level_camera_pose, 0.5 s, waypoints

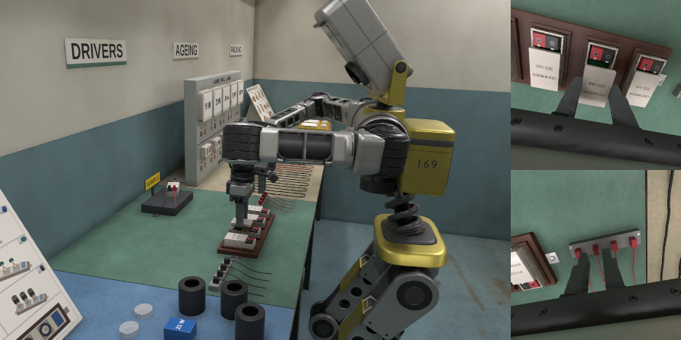R 40 484 1358, 0 100 1, 21 -1 98, 20. L -22 483 1088, 0 100 0, -22 0 -98, 39. Base. Camera 545, 1 29 96, 100 -4 0
R510621590500600501521499598020 L495621522500600500478500402039 B500500500

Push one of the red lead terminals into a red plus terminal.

R510623589501600500521499598020 L495622522500600500478500402029
